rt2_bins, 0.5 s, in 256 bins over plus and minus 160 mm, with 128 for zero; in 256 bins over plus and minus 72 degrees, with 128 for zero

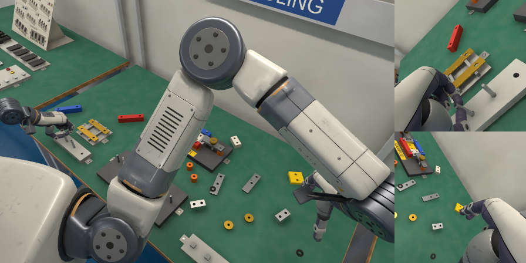R 193 -595 325, 0 0 -100, 100 0 0, 96, tips 15 -12 123, 23 106 124, 6 106 125, -10 40 66, -21 39 60. L 545 218 47, 7 -6 -100, -75 65 -9, 0, tips 18 -36 106, 19 -54 108, 6 -44 69, -9 -40 61, -20 -39 55. Base. Camera -131 -368 832, 71 6 -70, 13 -99 4

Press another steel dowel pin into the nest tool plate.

0 128 128 128 128 128 128 0 128 128 128 128 128 128 128 128 128 128 128 128 128 128 128 128 128 147 128 128 128 255 128 128 128 128 128 128 128 128 124 128 128 126 127 127 126 128 128 128
